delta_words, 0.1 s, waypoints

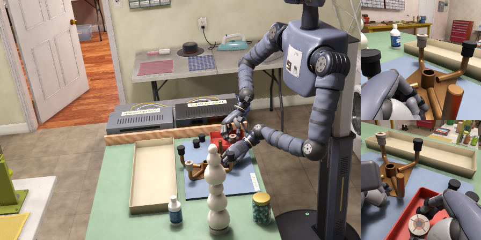R 138 1112 1876, 8 87 -49, -99 1 -13, 22, tips 16 28 124, 24 64 125, 6 66 125, -10 43 56, -22 42 50. L 68 1148 1749, -67 72 19, 48 22 85, 0, tips 21 -44 80, 17 -49 125, 6 -44 74, -10 -40 66, -22 -39 60. Base. Camera 1174, -5 47 88, 99 10 0

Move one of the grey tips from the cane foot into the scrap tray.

R left 2 down 24 tipaway 0 close 15t501504499i499498499m500498499r500500500l501499500 L right 2 down 15 near 2 tipright 2t500500500i498498500m500500500r500500501l500500500 B500500500
